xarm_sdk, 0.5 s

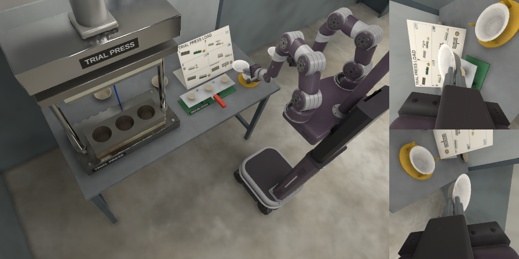R 466 -167 1038, 82 5 -56, 57 -4 82, 6. L 511 89 1006, 82 -5 -58, -57 5 -82, 7. Base. Camera -230 1083 2209, 40 -34 -85, -56 -82 7
right.set_servo_cartesian([465.7, -167.5, 1037.5, 124.4, -3.3, 91.0])
right.set_gripper_position(53)
left.set_servo_cartesian([510.7, 88.7, 1006.1, -125.1, 0.8, -93.9])
left.set_gripper_position(65)
base.move(0.0, 0.0, 0.0)

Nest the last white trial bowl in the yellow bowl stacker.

right.set_servo_cartesian([465.8, -167.7, 1037.4, 124.4, -3.3, 91.1])
right.set_gripper_position(0)
left.set_servo_cartesian([514.9, -18.6, 945.0, -126.0, 0.8, -102.0])
left.set_gripper_position(0)
